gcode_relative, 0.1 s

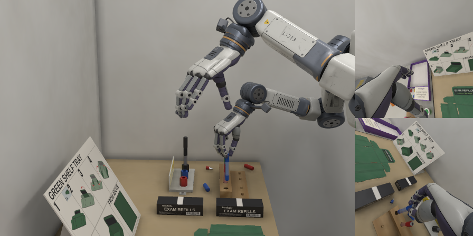R 326 -428 163, 1 0 -100, 100 5 1, 5, tips 15 36 124, 23 56 125, 7 57 125, -10 42 56, -22 42 51. L 625 -8 452, 0 0 -100, -100 0 0, 96, tips 15 12 123, 21 -106 124, 4 -106 125, -13 -107 122, -28 -104 102. Base. Camera 1090 915 718, -38 -88 -27, -92 40 0

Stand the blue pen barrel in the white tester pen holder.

T1 G91 G1 X0.0 Y0.3 Z1.9 A0.0 B0.0 C0.0 S0.0
